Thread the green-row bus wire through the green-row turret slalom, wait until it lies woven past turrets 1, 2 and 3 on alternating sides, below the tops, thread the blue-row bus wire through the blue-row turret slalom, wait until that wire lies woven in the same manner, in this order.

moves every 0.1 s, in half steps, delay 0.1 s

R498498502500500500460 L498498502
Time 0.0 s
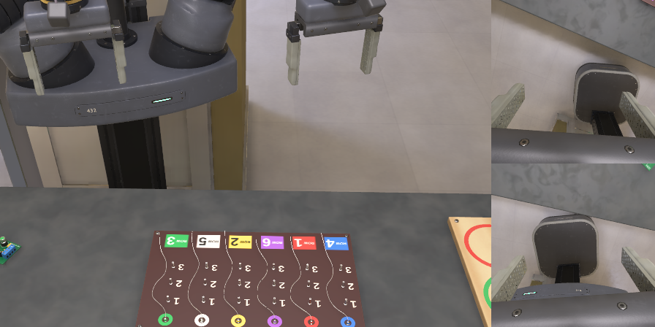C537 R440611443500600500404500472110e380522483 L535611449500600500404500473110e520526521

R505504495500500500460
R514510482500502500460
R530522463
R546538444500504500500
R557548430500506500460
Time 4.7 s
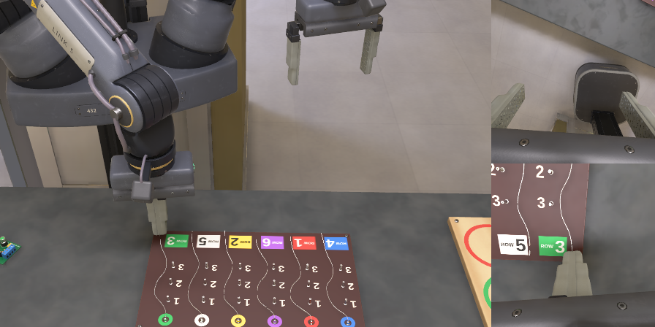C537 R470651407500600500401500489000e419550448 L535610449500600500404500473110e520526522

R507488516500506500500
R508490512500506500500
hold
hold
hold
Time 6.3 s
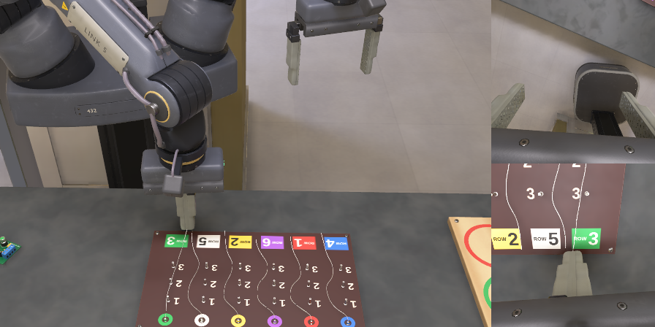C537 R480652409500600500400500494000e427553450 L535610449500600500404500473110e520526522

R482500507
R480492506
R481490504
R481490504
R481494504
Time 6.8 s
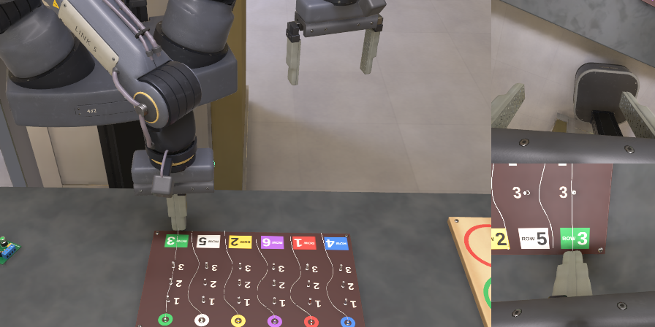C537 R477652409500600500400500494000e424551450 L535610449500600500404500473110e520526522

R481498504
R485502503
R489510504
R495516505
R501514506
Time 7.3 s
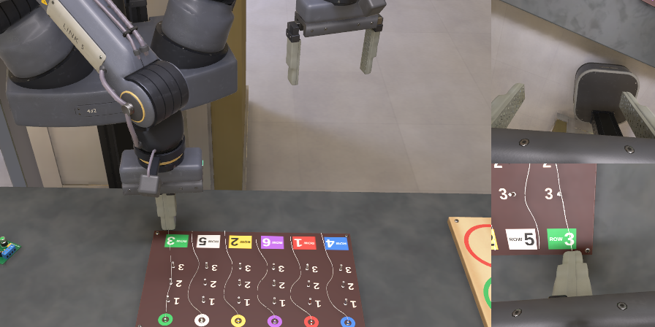C537 R473652409500600500400500494000e422550450 L535610449500600500404500473110e520526522

R503510505
R505506505
R506502503
hold
R499500504
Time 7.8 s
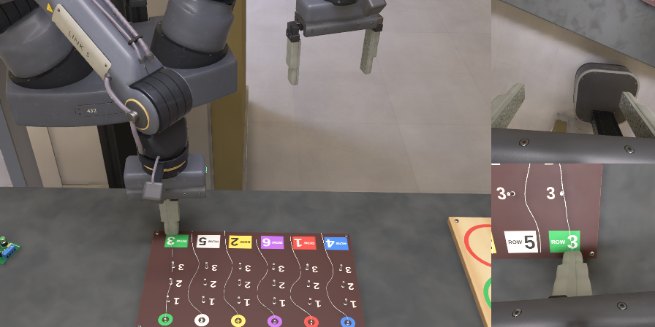C537 R474655409500600500400500494000e423552449 L535610449500600500404500473110e520526522

hold
hold
R499498504500500500520
hold
hold
R497500504
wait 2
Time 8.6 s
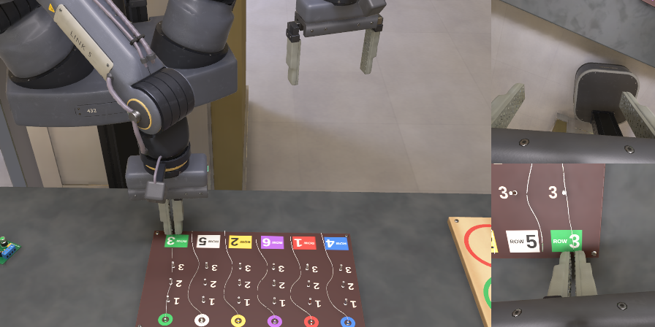C537 R475655410500600500400500494012e424552449 L535610449500600500404500473110e520526522

R498496502 L498500500500500500460
R498480510 L496506487500500500460
R497462518500500500530 L496514471500502500460
R491446517 L492528446
R483434513 L491542423498504500460
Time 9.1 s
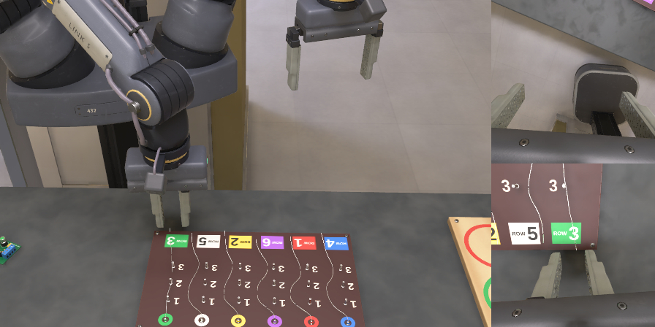C537 R474651411500600500400500494034e422549451 L535612446500600500404500473108e521527518

R467422510 L489550412498506500460
R458416508 L489552412498506498460
R456422506 L488554416500504498460
R463438503 L489556418500504500470
R473458503 L493562423498506500500
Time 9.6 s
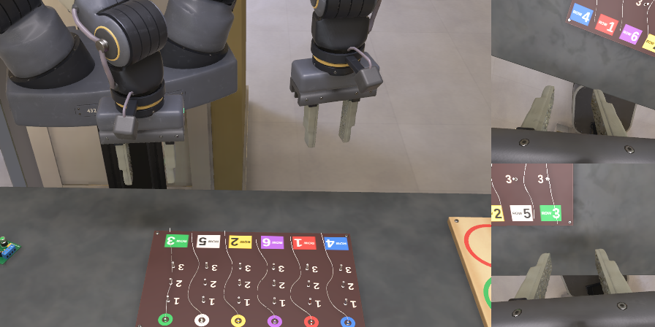C537 R466631414500600500400500494050e412537458 L532626423500600501403500477036e523537495

R483474503 L491566429
R491488502 L493566442498504500500
R496496501 L495558460498504500500
L498542479
L499526494
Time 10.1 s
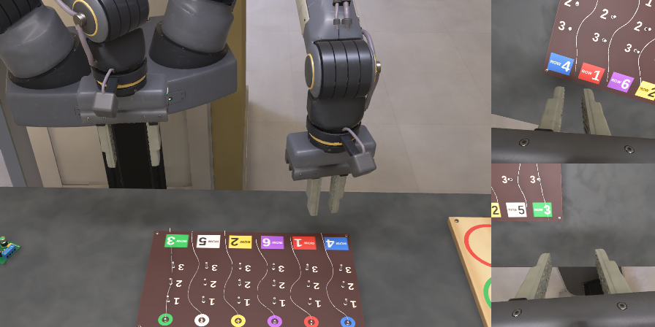C537 R462625414500600500400500494050e408534461 L530643406500600501402500481020e522553477

L500512500
hold
hold
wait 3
L497496504
hold
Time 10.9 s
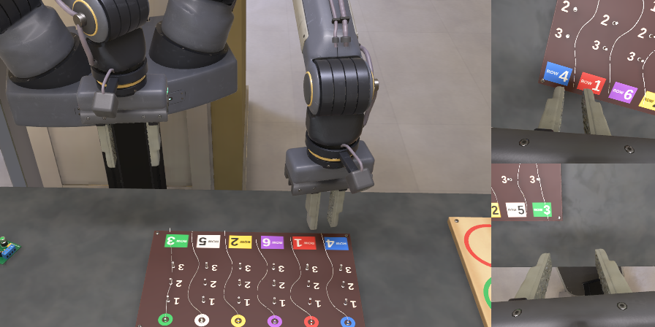C537 R462625414500600500400500494050e408535461 L530647405500600500402500481020e522555476

hold
hold
L498508502
L498516500
L500522500
L500520500
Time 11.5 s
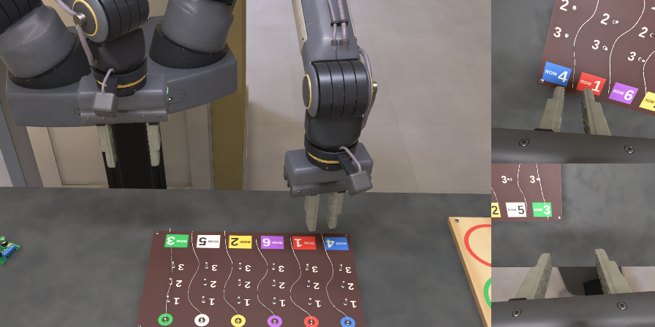C537 R462625414500600500400500494050e408535460 L530648405500600500402500481020e522555475

L498514502
L497508504
hold
hold
L498498500500500500480
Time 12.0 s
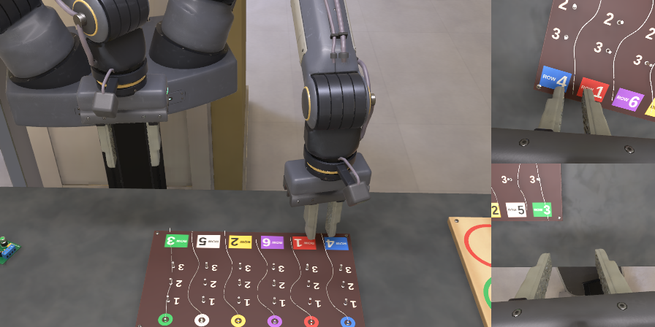C537 R462625414500600500400500494050e408535461 L530652405500600500402500481020e522557474

hold
hold
L500498502
hold
hold
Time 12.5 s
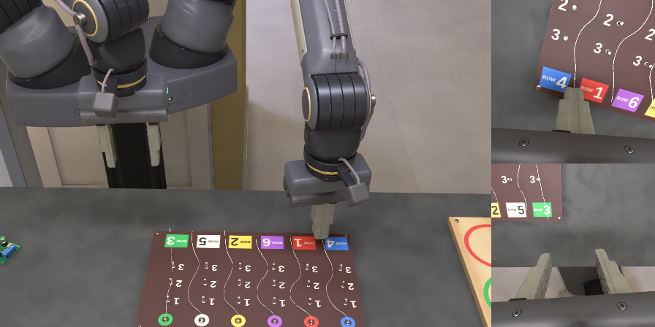C537 R462625414500600500400500494050e408535461 L530652405500600500402500481000e522557474

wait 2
L499494506500506500500
L502492511500510500500
L503490515500510500500
L505488515500510500500
L508490514500510500500
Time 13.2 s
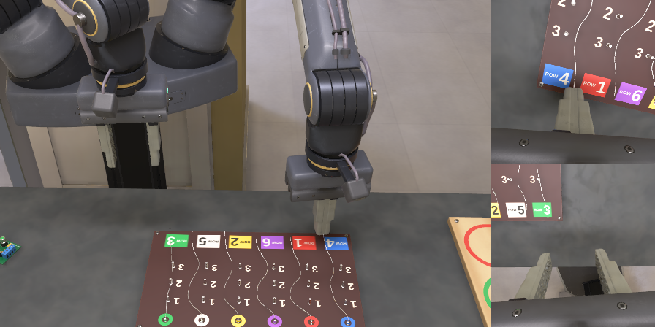C537 R462625414500600500400500494050e408535461 L531651406500600500401500487000e523556476

L506494509500510500500
L503496507
L499496506500502500500
hold
hold
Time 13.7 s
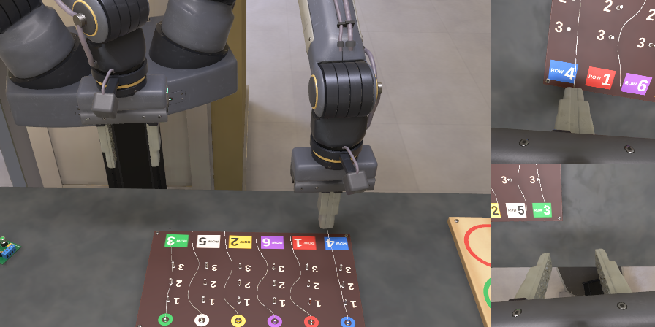C537 R462625414500600500400500494050e408534461 L532650407500600499400500494000e524554477

L505496505
L511496506
L519496506
L524496505
L526500505
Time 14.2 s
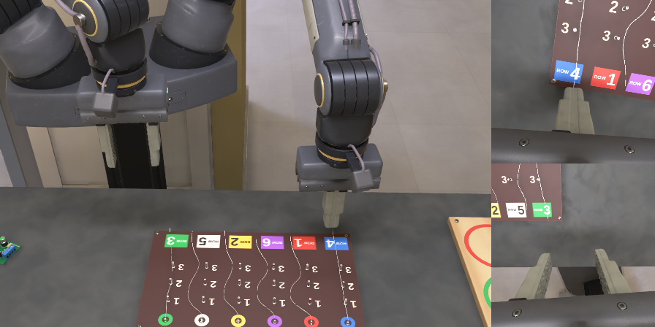C537 R462625414500600500400500494050e408534461 L535649407500600499400500494000e525555478

L524504505
L518510503
L511514506
L503516507
L497514506
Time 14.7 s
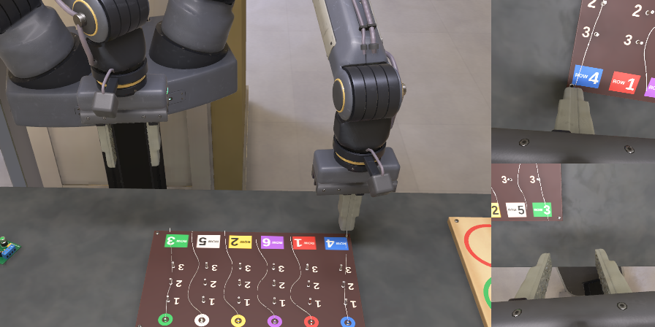C537 R462625414500600500400500494050e408534461 L540651407500600499400500494000e528557477

L489508506
L484500507
L480492506
L483488505
L481490504
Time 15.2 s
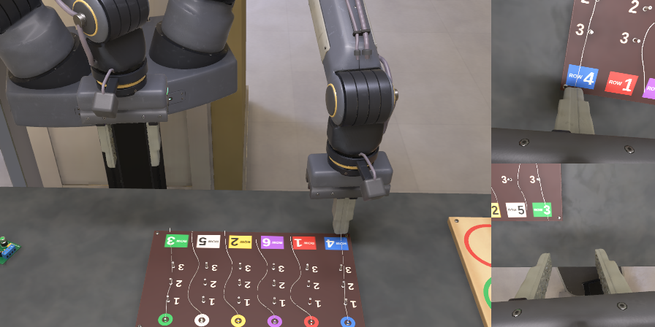C537 R462625414500600500400500494050e408534461 L537653408500600499400500494000e527557477

L481494504
L481498504
L483502505
L489510506
L495514505
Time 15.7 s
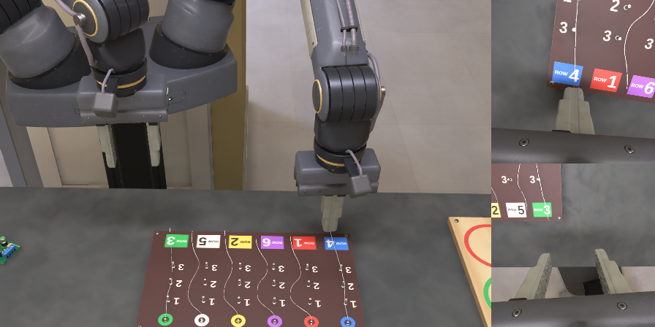C537 R462625414500600500400500494050e408534461 L533652408500600499400500494000e525555477

L501514506
L505510505
L505506505
L505502505
L503500505
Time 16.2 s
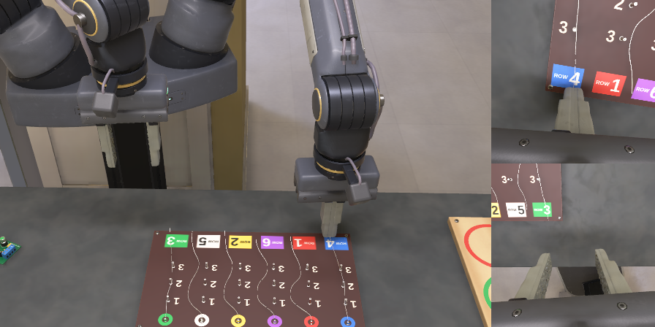C537 R462625414500600500400500494050e408534461 L534655408500600499400500494000e525557476

hold
hold
L499498504502500500520
hold
hold
L497500504
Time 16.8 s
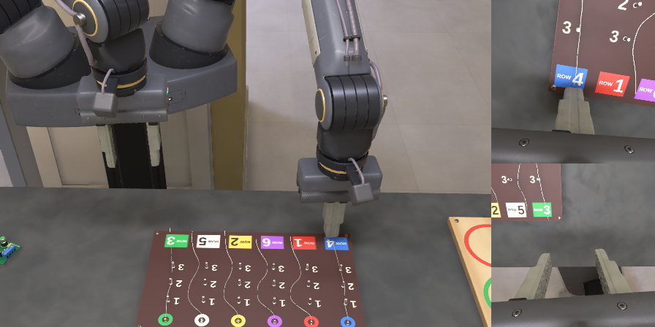C537 R462625414500600500400500494050e408534461 L535655408500600500400500494000e526557476

hold
hold
L498494502
L498480510
L499460518498500500530
